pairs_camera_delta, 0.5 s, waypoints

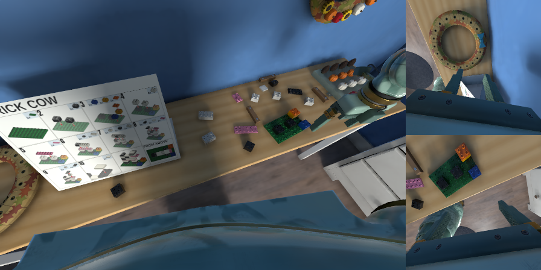R 408 -32 460, 0 47 88, 99 -12 6, 110. L -694 -34 250, 0 46 89, 8 -88 46, 47. Base. Camera 531, 0 -47 -88

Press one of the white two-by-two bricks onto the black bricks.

R: position x=+0 y=+0 z=+0 | L: position x=+0 y=+0 z=+0 | base forward=-24 left=+114 turn_left=+0.0
